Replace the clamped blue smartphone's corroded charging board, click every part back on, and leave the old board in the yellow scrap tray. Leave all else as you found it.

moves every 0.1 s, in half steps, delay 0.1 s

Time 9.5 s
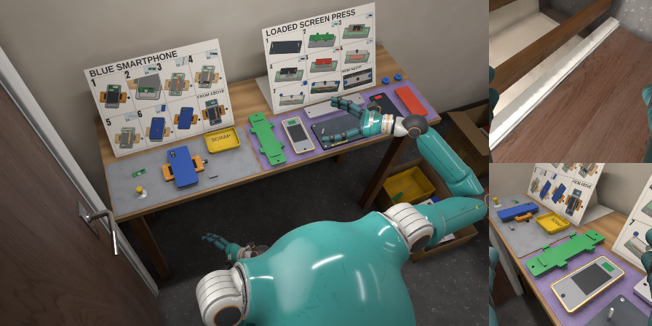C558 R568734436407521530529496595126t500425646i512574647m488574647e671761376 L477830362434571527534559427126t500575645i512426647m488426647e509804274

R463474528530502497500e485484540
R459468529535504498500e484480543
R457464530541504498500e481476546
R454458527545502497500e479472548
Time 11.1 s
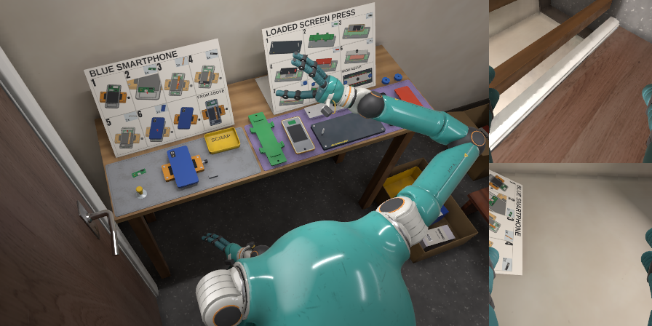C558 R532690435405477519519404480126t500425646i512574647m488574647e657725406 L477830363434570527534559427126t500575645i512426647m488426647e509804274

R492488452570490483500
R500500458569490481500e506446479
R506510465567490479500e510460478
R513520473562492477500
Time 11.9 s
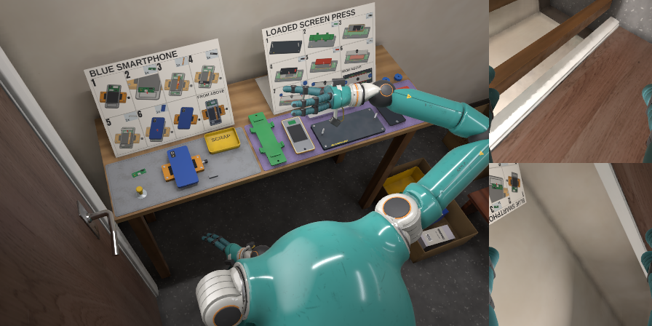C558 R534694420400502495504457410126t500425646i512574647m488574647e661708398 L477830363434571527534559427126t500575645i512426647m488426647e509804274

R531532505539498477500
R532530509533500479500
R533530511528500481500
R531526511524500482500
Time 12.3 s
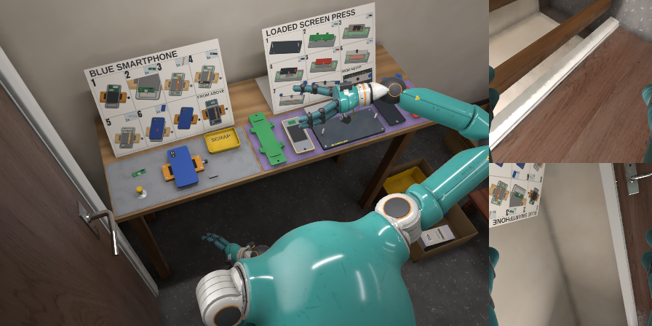C558 R541701422402520497499483401126t500425646i512574647m488574647e664705392 L477830363434571527534559427126t500575645i512426647m488426647e509804274

R526522511520500483500
R522518510517500486500e508500491
R518516509514500490500e506504494
R514510506510502493500e506504494
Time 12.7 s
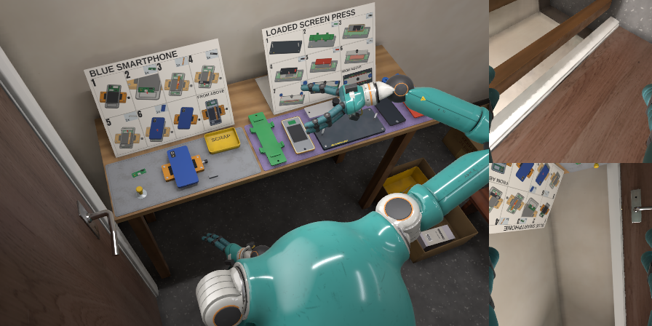C558 R547706424405530501498497400126t500425646i512574647m488574647e666704388 L477830362434571527534559427126t500575645i512426647m488426647e509804274

R509508503
R504502501501500497500
R501502502
hold
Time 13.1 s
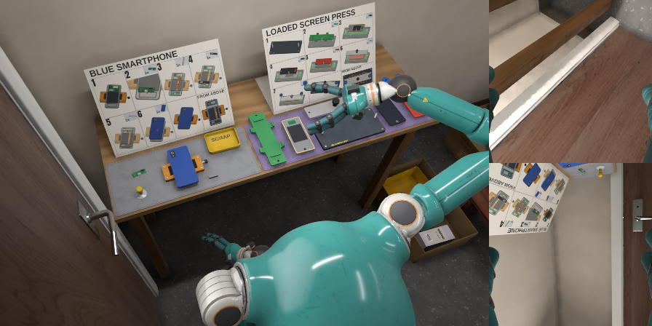C558 R548707425406533503498501400126t500425646i512574647m488574647e667704387 L477830363434571527534559427126t500575645i512426647m488426647e509804274

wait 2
R499502498
R493508492503494497500
R485518484507488489500
R478530475512480484500
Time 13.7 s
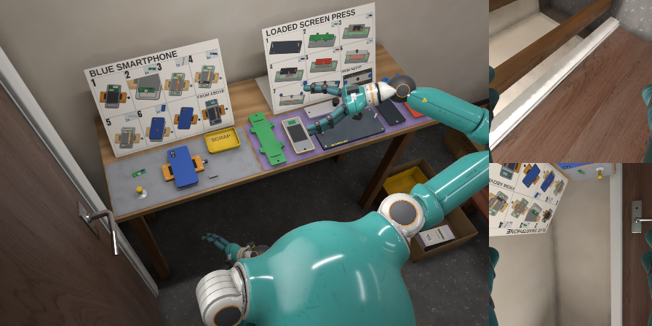C558 R548708424406534501499502400126t500425646i512574647m488574647e666704388 L477830363434571527534559427126t500575645i512426647m488426647e509804274

R473540468514474479500
R472550463518468471500
R470560457525464467500
R472566456531460463500e447488558
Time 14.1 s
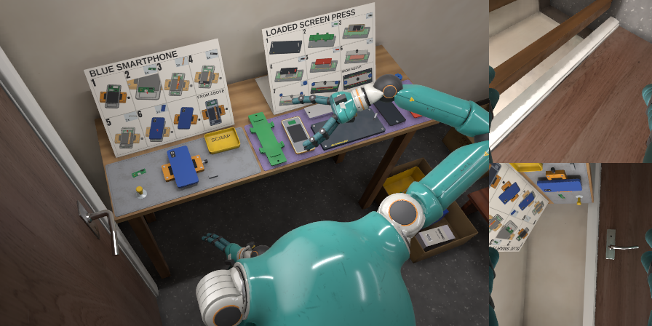C558 R542717417414549489519511402126t500425646i512574647m488574647e661704396 L477830363434570527534559427126t500575645i512426647m488426647e509804274

R477570459534456460500e437484559
R483572465537454457500
R488570474542452453500
R490564486547452454500
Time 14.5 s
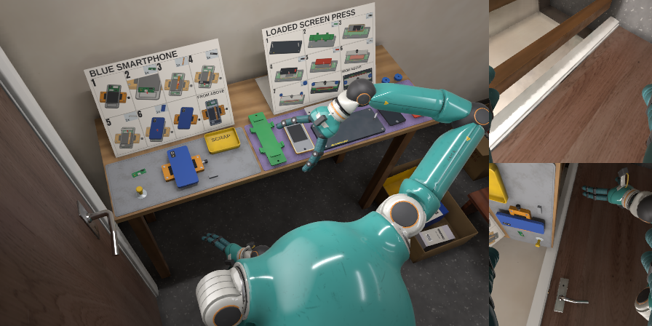C558 R538733408437575480553523419126t500425646i512574647m488574647e647701409 L477830362434571527534559427126t500575645i512426647m488426647e509804274

R489556497549454456500
R487544504552456457500e398482544
R485530511555458460500e395482534
R480518517554462464500e396482524
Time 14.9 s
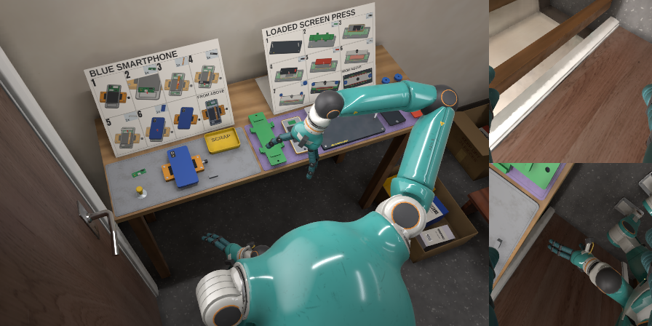C558 R536746408471596496585523453126t500425646i512574647m488574647e626697420 L477830363434570527534559427126t500575645i512426647m488426647e509804274

R474506518553466469500e398482515
R472496517552470473500e402484507
R469488514549474476500e408484501
R469484509544476480500e419486496
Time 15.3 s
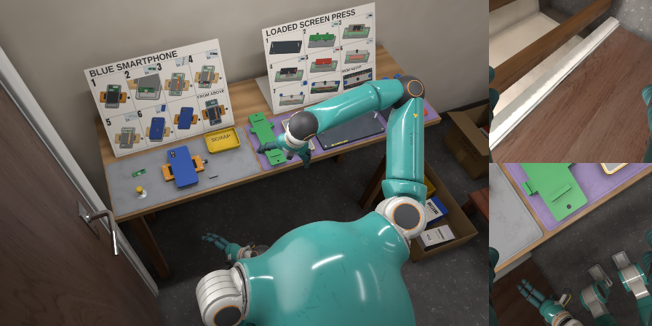C558 R532748412492595531598513484126t500425646i512574647m488574647e605693424 L477830363434570527534559427126t500575645i512426647m488426647e509804274

R470480505540480486500e431488492
R473480500532484490500e443492492
R477484499525488492500e453494491
R483488499517492495500e467498494
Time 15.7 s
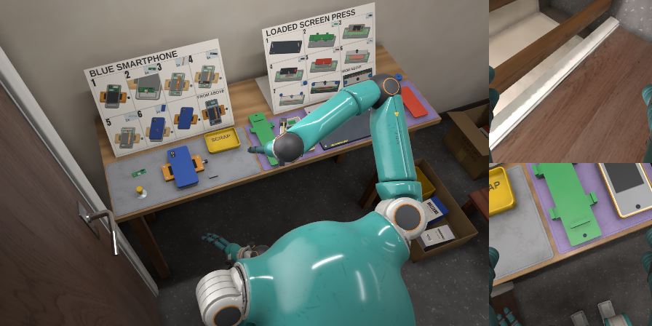C558 R525744414496583556600503502126t500425646i512574647m488574647e590691422 L477830363434570527534559427126t500575645i512426647m488426647e509804274

R492492500511496496500
hold
R500500500
hold
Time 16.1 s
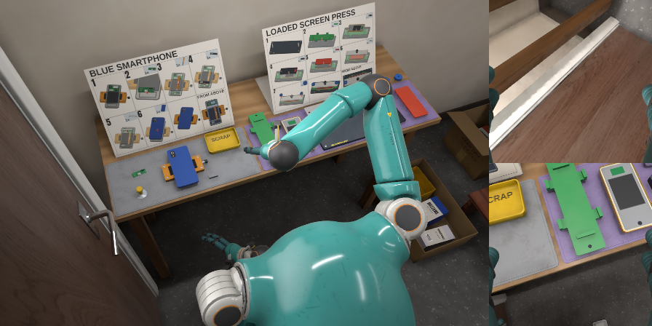C558 R523742414496577564600500506126t500425646i512574647m488574647e585690421 L477830363434571527534559427126t500575645i512426647m488426647e509804274

hold
Le489504504
Le467510508
Le451514511
Le459512510
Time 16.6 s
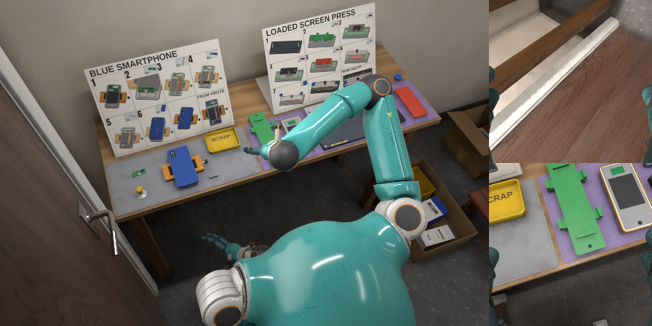C558 R523742414496577564600500506126t500425646i512574647m488574647e585690421 L477830363434570527534559427126t500575645i512426647m488426647e506805275

hold
hold
hold
B502500504
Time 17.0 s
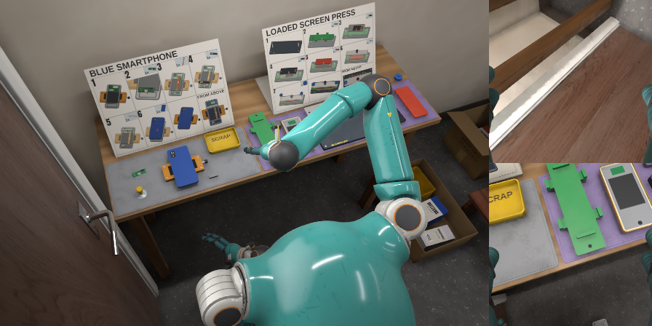C558 R523742414496577563600500506126t500425646i512574647m488574647e585690421 L477830363434570527534559427126t500575645i512426647m488426647e501807276

B506501515
B512501529
B519502543
B524503555
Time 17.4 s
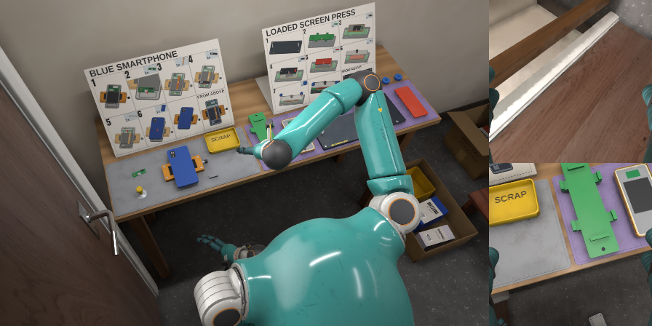C558 R515741415492577563599500512126t500425646i512574647m488574647e579690425 L472830361433570523538560429126t500575645i512426647m488426647e501807276

B528503564
B530503570
B531504573
B531504572
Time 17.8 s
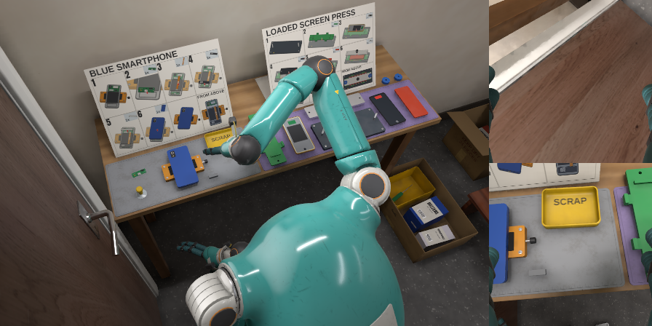C558 R489742417480577560595500531126t500425646i512574647m488574647e551690438 L457830355430571509551559438126t500575645i512426647m488426647e502807277

B530504570
B527503563
B523502554
B517502541
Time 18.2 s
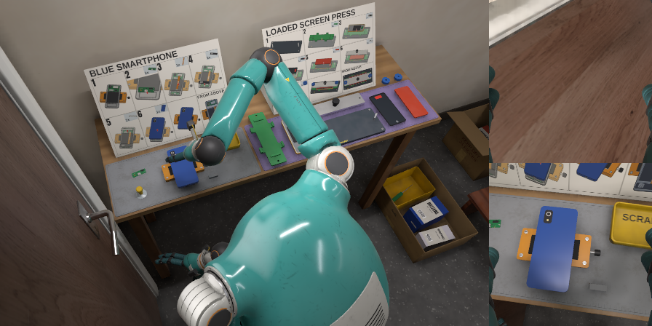C558 R461742413469577555587500550126t500425646i512574647m488574647e517690446 L443831346429571495563559450126t500575645i512426647m488426647e503807279

B512501528
B506501514
hold
hold
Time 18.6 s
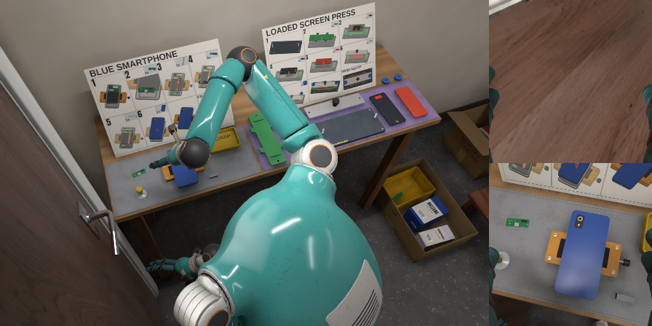C558 R452742410465577553583500556126t500425646i512574647m488574647e502690448 L438830342430571490566559454126t500575645i512426647m488426647e503807280

hold
hold
hold
hold
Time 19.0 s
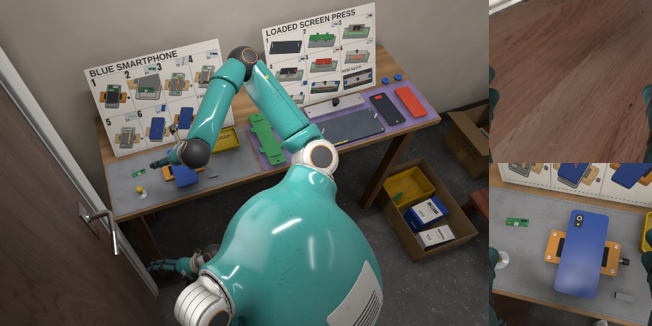C558 R452742410465577553583500556126t500425646i512574647m488574647e502690448 L439830342430571490566559454126t500575645i512426647m488426647e503807279

R508500493495502497500t500501500i500499500m500499500e504492499
R517502486488504495500t500510500i500490500m500490500e510484497
R519516486480508489500t500512500i500488500m500488500e514490504
R515532489470512484500t500511500i500489500m500489500e511512515
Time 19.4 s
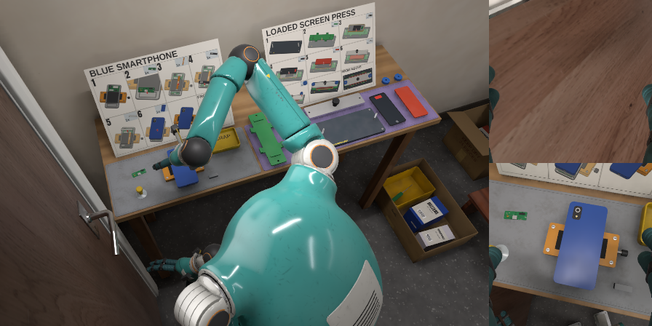C558 R454742408468581549584501554120t500431646i512568647m488568647e503689447 L439830342430571490566559454126t500575645i512426647m488426647e503807279

R508542493465516482500t500508499i500490499m500490499
R504546499461516481500t500506500i500489500m500489500
R501548502461516481500t500506500i500490500m500490500
R501548502461514481500t500506500i500495500m500495500
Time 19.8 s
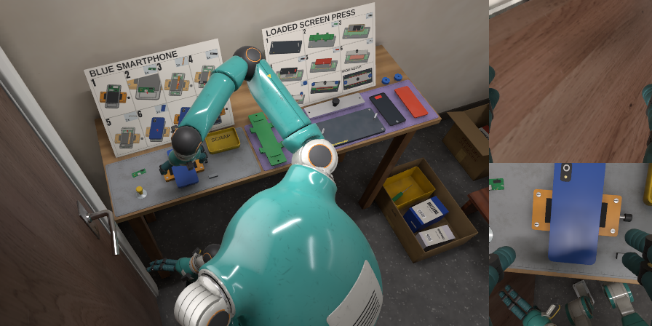C558 R456751406482593531589502545098t500441646i512556647m488556647e505694452 L439830342430571490566559454126t500575645i512426647m488426647e503807279

R499550503463514482500t500507500i500497500m500497500
R499550503468514485500t500504501i500494500m500494500
R501542502477508488500t500499500i500499500m500499500
R501530502487504493500t500500499i500498500m500498500
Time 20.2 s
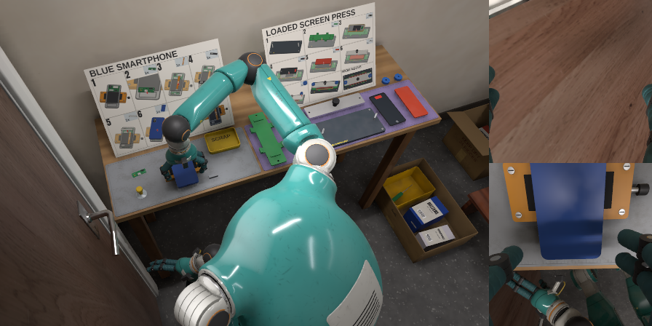C558 R456762406498600504594500534084t500448646i512548647m488548647e508706459 L439830342430571490566559454126t500575645i512426647m488426647e503807279

R500516500t500515499i500490500m500490500
Rt500503500i500502500m500502500
R500500500500500500500
Rt500494500
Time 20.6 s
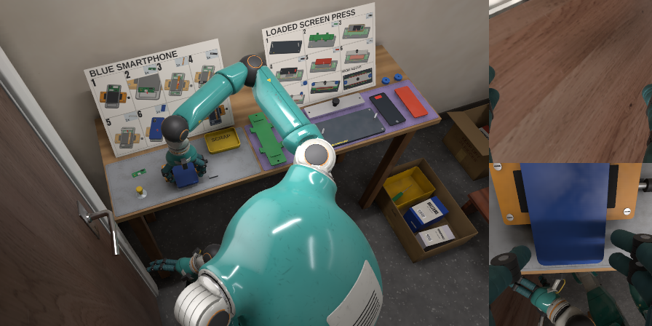C558 R456765406500600500594500533074t500454646i512545647m488545647e508709460 L439830342430571490566559454126t500575645i512426647m488426647e503807279

R500500500
R498508501
R499516503500498500500
R499520503
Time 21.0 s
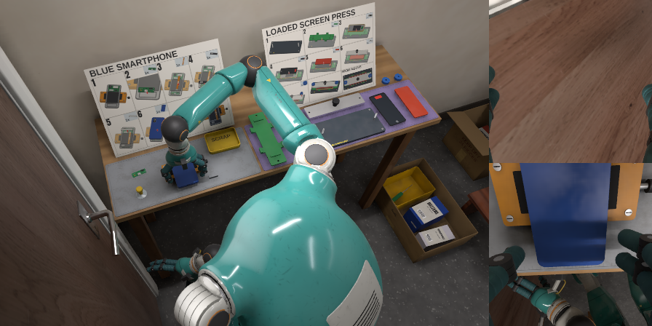C558 R456766407500600500594500533083t500449646i512550647m488550647e508709460 L439830342430570490566559454126t500575645i512426647m488426647e503807279

R500518500
R499514498
R500508500
R500504500
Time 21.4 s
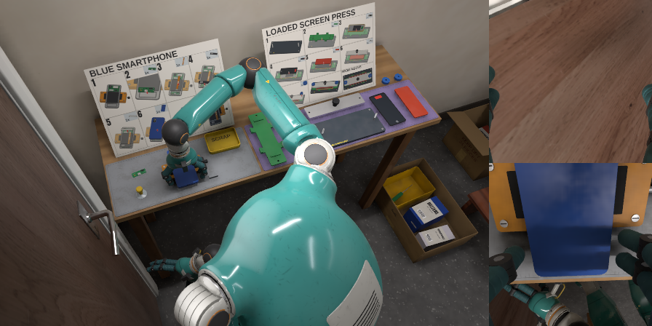C558 R456770407500600500594500534083t500449646i512550647m488550647e508712460 L439830342430571490566559454126t500575645i512426647m488426647e503807279

hold
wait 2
Rt500506500i500496500m500496500
hold
Ri500496500m500496500
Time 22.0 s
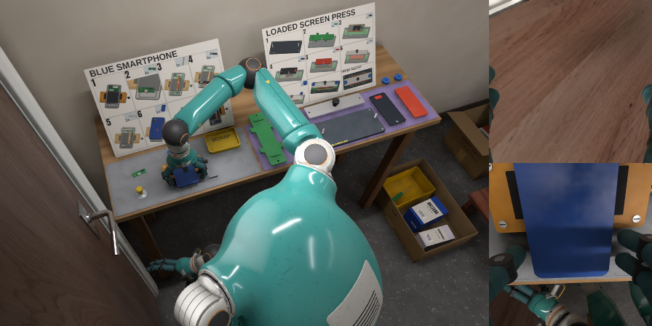C558 R456770407500600500594500534082t500450646i512549647m488549647e508712461 L439830342430571490566559454126t500575645i512426647m488426647e503807279

Ri500495500m500495500
hold
Rt500496500i500495500m500495500
Ri500495500m500495500
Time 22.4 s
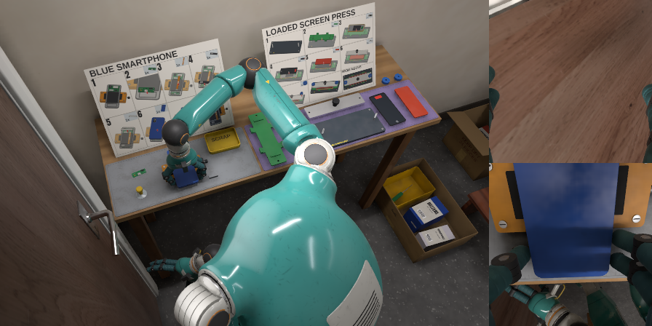C558 R456770407500600500594500534071t500454646i512543647m488543647e508712461 L439830342430571490566559454126t500575645i512426647m488426647e503807279

Ri500495500m500495500
Rt500503500i500498500m500498500
Rt500515499i500491499m500491499
Rt500527496i500481497m500482497
Rt500533492i500474495m500475495
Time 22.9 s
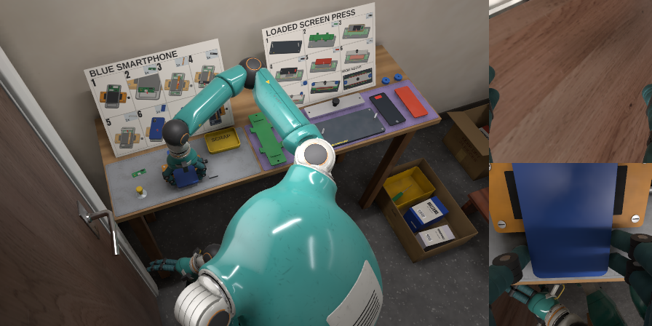C558 R456770407500600500594500534066t500457646i512540647m488540647e508712461 L439830342430570490566559454126t500575645i512426647m488426647e503807279

Rm500475495
Rt500533490i500470493m500470493
R500498500t500533491
R500494500
R500492500
R498490501
R498486501
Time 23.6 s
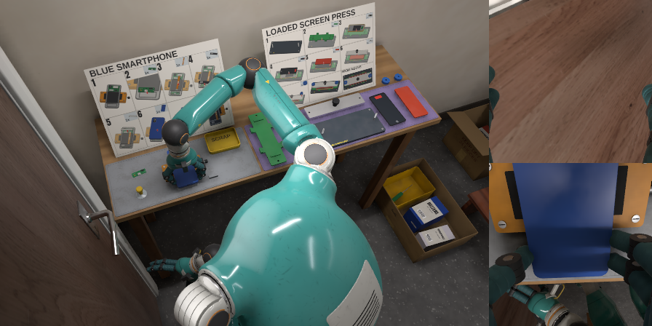C558 R456770407500600500594500534064t500459645i512540647m488539647e508712460 L439830342430571490566559454126t500575645i512426647m488426647e503807279

R500490500
R500490500e501488497
R500486500
R502486499
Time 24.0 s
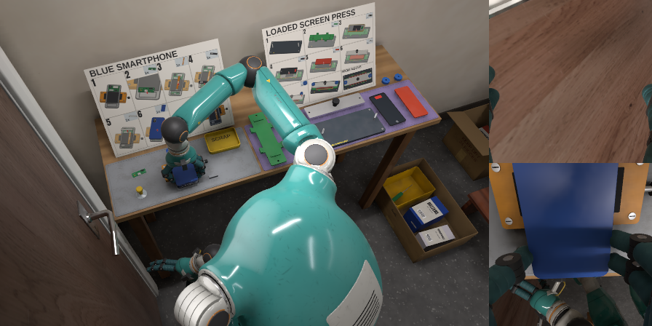C558 R456767407500600500594500534064t500459645i512540647m488539647e508710460 L439831342430571490566559454126t500575645i512426647m488426647e503807279

hold
hold
hold
R518500509
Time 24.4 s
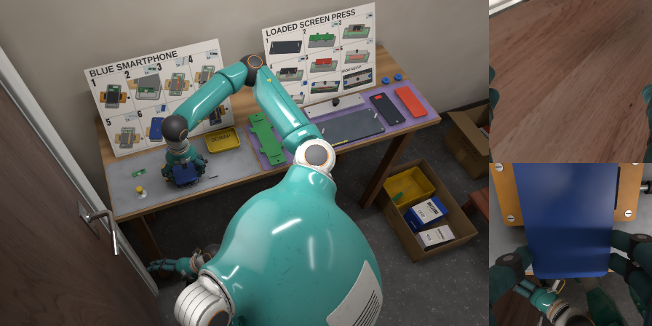C558 R456766407500600500594500534064t500459645i512540647m488539647e508709460 L439830342430570490566559454126t500575645i512426647m488426647e503807280

R541500519
R568500529
R587500538
R597498541497500499500
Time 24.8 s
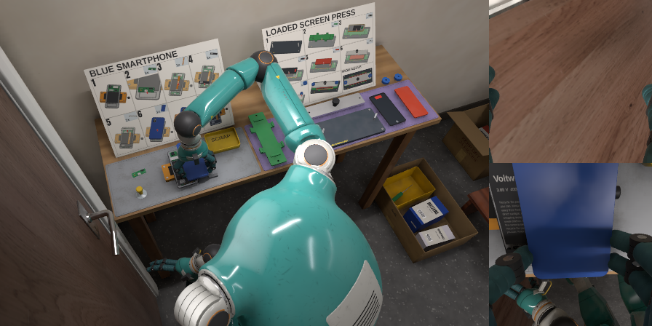C558 R467766411500600500594500534064t500459645i512540647m488539647e516709464 L439830342430571490566559454126t500575645i512426647m488426647e503807280

R602498544e616490529
R603500543
R597500541499500498500
R568500529
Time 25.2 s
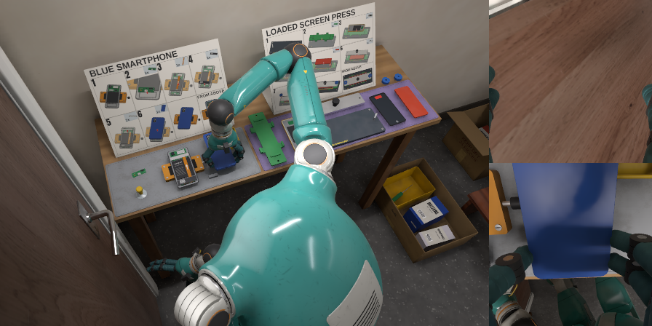C558 R489766421500600499594501534064t500459645i512540647m488539647e541707471 L439830342430571490566559454126t500575645i512426647m488426647e503807279

R536500516
R520500511499500498500
R518500511
R520500511499500498500
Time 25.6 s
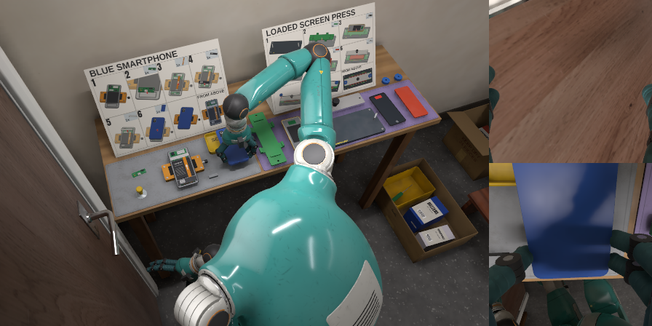C558 R497766425500600498594500534064t500459645i512540647m488539647e555707471 L439830342430571490566559454126t500575645i512426647m488426647e503807279

R521500508
R519500509
R518500509e525510499
R518498509e523534506
